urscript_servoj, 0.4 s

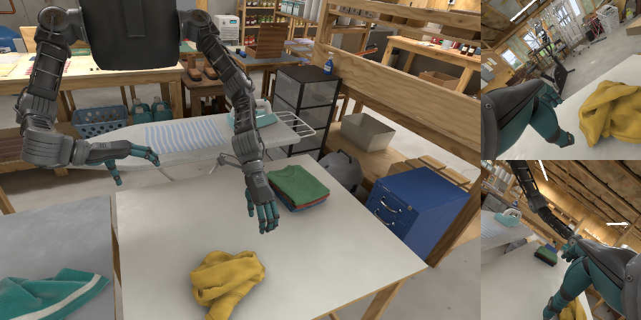R joints 43 19 -26 70 93 -84 -71, 587 -80 269, -2 45 -89, -3 89 46, 96, tips 15 -12 123, 21 106 124, 4 106 125, -13 107 122. L joints 53 20 -50 53 24 -42 33, 777 214 156, 20 0 -98, -98 0 -20, 67, tips 15 -7 125, 21 -89 125, 4 -89 125, -12 -89 122. Torso joints 470. Base. Camera 1248 -65 740, -75 34 -57, 38 92 5
servoj([0.7485, 0.3345, -0.4458, 1.2231, 1.6271, -1.4713, -1.2370]) # right
rq_move(0) # right
set_thumb([0.015, -0.012, 0.123]) # right
set_index([0.021, 0.106, 0.124]) # right
set_middle([0.004, 0.106, 0.125]) # right
set_ring([-0.013, 0.107, 0.122]) # right
servoj([0.9203, 0.3448, -0.8706, 0.9170, 0.4158, -0.7386, 0.5776]) # left
rq_move(77) # left
set_thumb([0.015, -0.007, 0.125]) # left
set_index([0.021, -0.089, 0.125]) # left
set_middle([0.004, -0.089, 0.125]) # left
set_ring([-0.012, -0.089, 0.122]) # left
set_torso([0.470])
set_base([0.000, 0.000, 0.0000])

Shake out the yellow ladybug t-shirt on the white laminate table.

servoj([0.9427, 0.3062, -0.8751, 0.8579, 0.3980, -0.7174, 0.5777]) # left
rq_move(72) # left
set_thumb([0.015, -0.005, 0.125]) # left
set_ring([-0.012, -0.090, 0.122]) # left
